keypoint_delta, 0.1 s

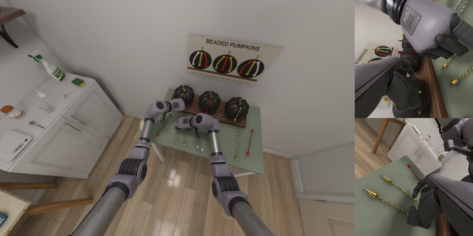R 40 736 339, 4 99 17, -97 1 23, 11, tips 16 29 108, 22 64 110, 5 44 74, -11 40 66, -27 38 59. L 18 662 470, 11 78 62, -99 16 -2, 11, tips 15 -28 108, 23 -65 109, 5 -43 74, -11 -40 66, -27 -38 59. Base. Head 0 60. Camera 1592, 0 87 50, 100 0 0

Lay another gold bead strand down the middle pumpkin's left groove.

R493503506500502459491504463t500500500i500501501m500500500r500500500l500500500 L495516501496499503504497504t500500500i499499501m500500500r500500500l500500500 B500500500
